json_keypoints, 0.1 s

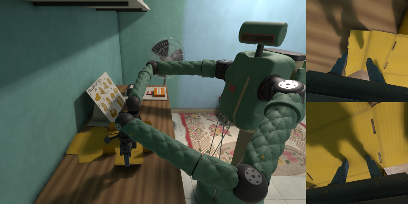R 782 -100 16, 1 3 -100, -31 -95 -3, 45. L 866 157 61, 0 0 -100, -28 -96 0, 50. Base. Camera 941 812 689, -26 -86 -44, -96 29 0
{"right": {"points": [780.1, -103.8, 136.2, 791.9, -68.9, 17.4, 771.7, -131.1, 15.1]}, "left": {"points": [865.9, 156.2, 180.8, 855.8, 122.9, 60.7, 875.8, 190.4, 61.0]}, "base": [0.0, 0.0, 0.000]}

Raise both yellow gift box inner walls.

{"right": {"points": [781.4, -105.3, 134.8, 793.4, -69.8, 16.2, 773.1, -131.9, 13.6]}, "left": {"points": [864.4, 142.4, 143.3, 852.3, 106.8, 24.9, 872.2, 168.3, 22.0]}, "base": [-0.2, 0.1, 0.000]}
